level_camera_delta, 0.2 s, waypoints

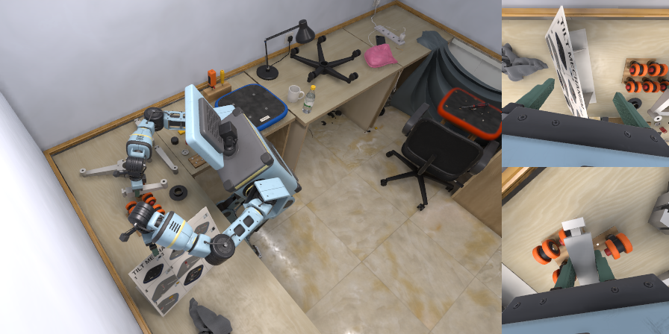R -464 1418 880, -16 99 -7, -34 1 94, 33. L -305 1252 552, 0 100 0, -43 0 90, 110. Base. Camera 2333, 6 80 60, 100 -7 0

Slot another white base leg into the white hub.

R501499500500500500467 L501500500500500500500 B503500469
